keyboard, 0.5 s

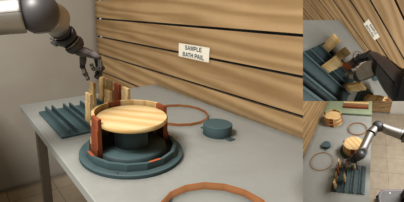R -208 238 1076, 5 100 3, 84 -6 54, 20, tips 13 23 105, 20 55 105, 5 55 105, -8 34 55. Base. Camera 380, 0 29 96, 100 0 0

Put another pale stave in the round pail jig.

> a5 f29 w19
